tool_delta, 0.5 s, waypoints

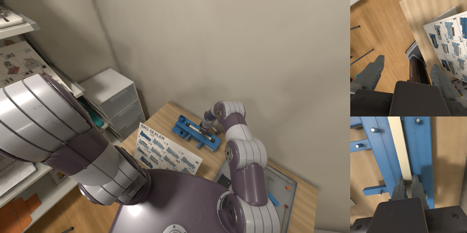R 213 830 465, 0 100 0, 62 0 78, 15. L -349 514 241, 0 100 0, 96 0 27, 94. Base. Camera 905, 0 80 60, 100 0 0

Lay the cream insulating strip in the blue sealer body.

R500500500500500500515 L500500500 B500500500
